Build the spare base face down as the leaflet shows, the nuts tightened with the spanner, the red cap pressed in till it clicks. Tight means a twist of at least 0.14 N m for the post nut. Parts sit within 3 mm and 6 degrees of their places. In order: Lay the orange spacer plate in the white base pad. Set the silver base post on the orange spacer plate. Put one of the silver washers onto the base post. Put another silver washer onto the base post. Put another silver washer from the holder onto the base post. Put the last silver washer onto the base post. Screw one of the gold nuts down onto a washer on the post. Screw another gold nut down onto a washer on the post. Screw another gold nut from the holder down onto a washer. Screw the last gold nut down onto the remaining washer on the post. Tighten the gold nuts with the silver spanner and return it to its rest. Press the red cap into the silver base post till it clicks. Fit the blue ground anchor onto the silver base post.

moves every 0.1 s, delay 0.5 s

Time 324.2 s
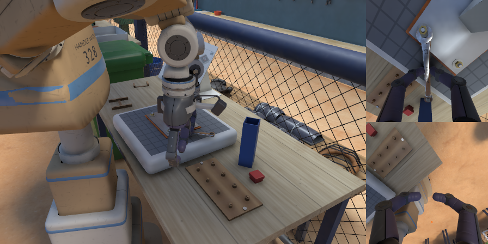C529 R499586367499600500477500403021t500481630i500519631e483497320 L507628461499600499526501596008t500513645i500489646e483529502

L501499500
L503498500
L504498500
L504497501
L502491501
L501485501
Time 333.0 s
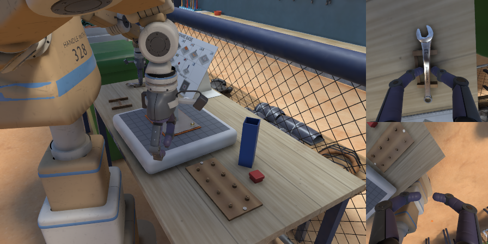C529 R491585372500600500477500403021t500481630i500519631e476497324 L436645624496600496473503596018t500518646i500484646e424554570

L503471481
L506471467
L510471456
L514471450500501500500
L516472448
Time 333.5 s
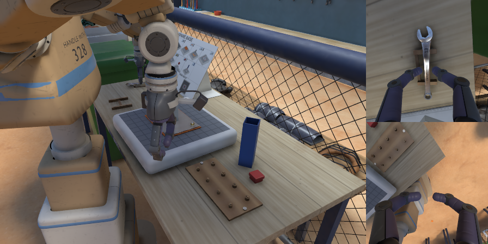C529 R491585372500600500477500403021t500481630i500519631e475497324 L436641624496600496473503596020t500519646i500482646e425549571

L516472446500500499500
L515473445
L515473445
L515473447499499500500
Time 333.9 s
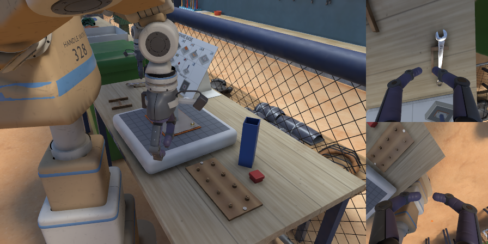C529 R491585372500600500477500403021t500481630i500519631e475497324 L440628609496600497473502596021t500519646i500482646e407529579

L514474448
Re500500500 L512479455499500500500e516492499
L511481459e519487499
L511479458499499500500e524484497
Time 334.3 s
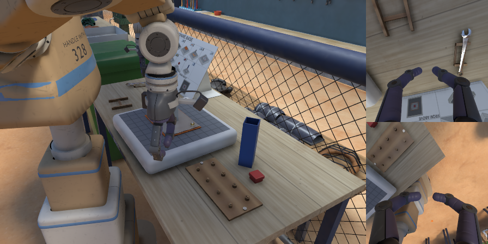C529 R491585372499600500477500403021t500481630i500519631e476497324 L447618590498600499474501596021t500519646i500482646e401527579

L513476452499499500500e531479495
L515473448e538470490
L515473446499500500500e541462484
L514473447500500500500e541464480
